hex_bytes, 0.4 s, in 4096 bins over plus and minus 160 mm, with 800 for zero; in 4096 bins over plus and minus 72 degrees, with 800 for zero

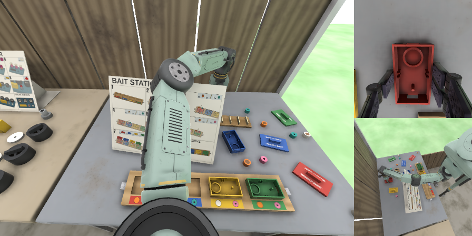R 207 493 616, 0 100 0, 99 0 -11, 57. Base. Camera 523, 0 72 70, 100 0 0

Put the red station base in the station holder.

7FD7F55EA8008008008FE800800800
